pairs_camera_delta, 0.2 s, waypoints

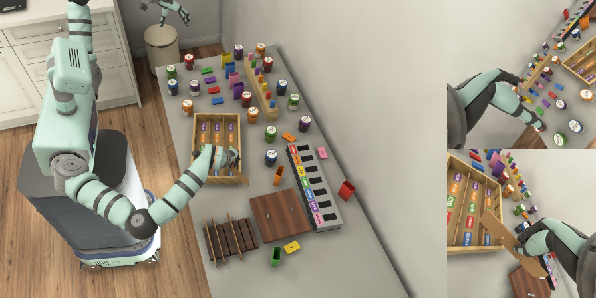R 26 60 1338, 4 58 81, 66 -62 42, 0, tips 13 34 105, 17 45 105, 3 44 106. L -190 -485 1435, 0 57 82, -100 7 -5, 81, tips 13 10 103, 18 -89 104, 3 -90 105. Base. Camera 2158, 0 -57 -82

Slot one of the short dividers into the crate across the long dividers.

R: position x=-11 y=-43 z=+30 rotation rx=+0.0 ry=-3.6 rz=-6.0 grip=+1 thumb thumb_x=+2 thumb_y=+16 thumb_z=-6 index index_x=-1 index_y=-8 index_z=-3 middle middle_x=+1 middle_y=-7 middle_z=-4 | L: position x=+0 y=+0 z=+0 rotation rx=-0.1 ry=+0.0 rz=+0.0 | base forward=+0 left=+0 turn_left=+0.0
